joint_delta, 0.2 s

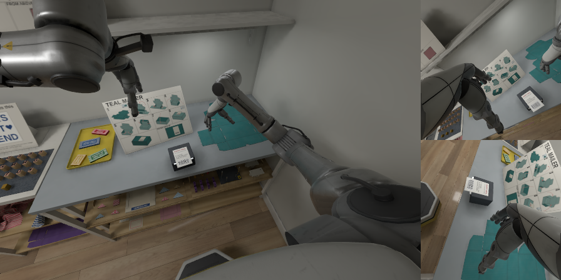R joints 43 34 -23 93 58 -102 -26, 660 -262 194, -15 -34 -93, 39 84 -37, 104, tips 9 -10 133, 25 112 135, 6 113 135, -11 113 131. L joints 96 53 -68 131 72 -95 98, 560 50 475, 0 0 -100, -100 0 0, 104, tips 9 10 133, 25 -112 135, 7 -113 135, -11 -113 131. Torso joints 824. Base. Head -19 48. Camera 132 -26 722, 64 -22 -74, -32 -95 0

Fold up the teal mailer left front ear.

R502499499490501504494500t500500500i500500500m500500500r500500500 L499495497492498501496500 B509497489
